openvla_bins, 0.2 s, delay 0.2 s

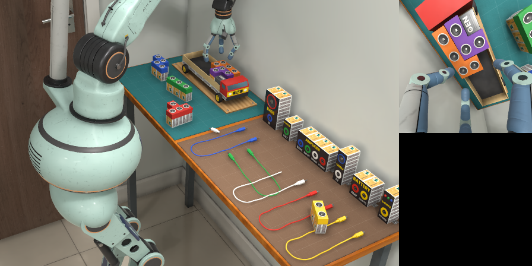R 83 -291 2168, -1 83 56, -88 -27 39, 71, tips 0 -32 146, 57 33 147, -28 16 146. Base. Camera 1104, 4 -83 -56

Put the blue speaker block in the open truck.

89 119 140 130 106 114 127 128 128 128 128 128 128 128 128 128 128 128 128
